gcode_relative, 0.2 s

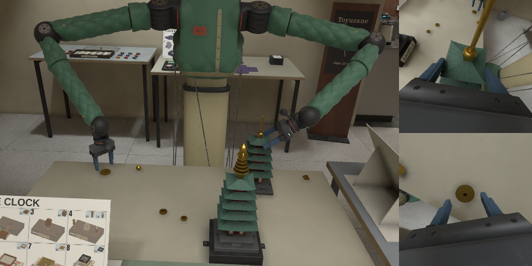R 476 -476 44, 0 0 -100, 76 -64 0, 68. L 535 256 237, -2 -81 -59, -100 3 0, 92. Base. Camera 1816 -12 889, -90 -1 -44, -2 100 3

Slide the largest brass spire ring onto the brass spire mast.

T1 G91 G1 X-0.1 Y1.2 Z-11.2
T2 G91 G1 X0.0 Y0.0 Z0.0 A0.0 B0.0 C0.0 S86.9
